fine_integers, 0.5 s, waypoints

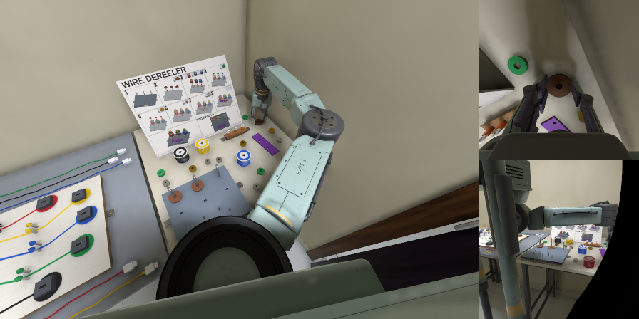R 845 -214 799, 0 0 -100, -15 -99 0, 42. Base. Head -10 54. Camera 228 -12 1338, 58 -10 -81, -17 -99 0
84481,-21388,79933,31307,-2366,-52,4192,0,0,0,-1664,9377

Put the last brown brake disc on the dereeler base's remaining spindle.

79849,-17728,86057,31300,-2368,-67,3757,-21,-10,-4,-1655,9376
